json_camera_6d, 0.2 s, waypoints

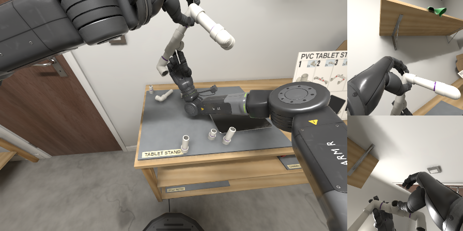R 17 -222 400, -28 -48 -83, -32 -77 55, 45, tips 15 17 124, 24 77 125, 6 77 125, -10 41 66, -21 39 59. L 43 -254 282, 68 -3 73, -11 98 15, 26, tips 16 -26 124, 24 -67 125, 6 -67 125, -10 -43 56, -22 -42 50. Base. Head 0 35. Camera 409, 0 -71 -71
{"right": {"position": [0.017, -0.222, 0.400], "rotation": [0.905, -0.419, -0.067, -0.316, -0.771, 0.553], "gripper": 0.045, "thumb": [0.015, 0.017, 0.124], "index": [0.024, 0.077, 0.125], "middle": [0.006, 0.077, 0.125], "ring": [-0.010, 0.041, 0.066], "little": [-0.021, 0.039, 0.059]}, "left": {"position": [0.043, -0.254, 0.282], "rotation": [0.726, 0.182, -0.663, -0.114, 0.983, 0.146], "gripper": 0.026, "thumb": [0.016, -0.026, 0.124], "index": [0.024, -0.067, 0.125], "middle": [0.006, -0.067, 0.125], "ring": [-0.010, -0.043, 0.056], "little": [-0.022, -0.042, 0.050]}, "base": [0.000, 0.000, 0.000], "head": [0.000, 0.610]}

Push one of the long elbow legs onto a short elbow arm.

{"right": {"position": [0.033, -0.223, 0.397], "rotation": [0.857, -0.474, -0.203, -0.332, -0.808, 0.487], "gripper": 0.045, "thumb": [0.015, 0.016, 0.124], "index": [0.024, 0.077, 0.125], "middle": [0.006, 0.077, 0.125], "ring": [-0.010, 0.041, 0.065], "little": [-0.021, 0.039, 0.060]}, "left": {"position": [0.065, -0.247, 0.268], "rotation": [0.691, 0.228, -0.686, -0.156, 0.974, 0.167], "gripper": 0.011, "thumb": [0.018, -0.046, 0.118], "index": [0.022, -0.057, 0.122], "middle": [0.006, -0.058, 0.122], "ring": [-0.010, -0.044, 0.055], "little": [-0.021, -0.041, 0.051]}, "base": [0.000, 0.000, 0.000], "head": [-0.002, 0.611]}
